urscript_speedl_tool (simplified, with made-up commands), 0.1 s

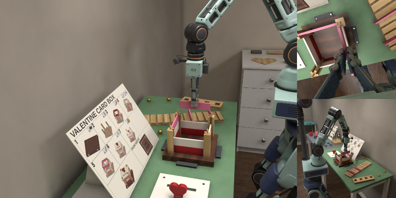R 163 455 987, -1 100 1, 31 0 95, 5. Base. Camera 1464, -2 40 92, 100 6 0

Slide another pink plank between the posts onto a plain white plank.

speedl(in_tool([0.000, -0.003, 0.005, 0.00, 0.00, 0.00]), a=5)
rq_move(255)
set_base([0.000, 0.000, 0.00])
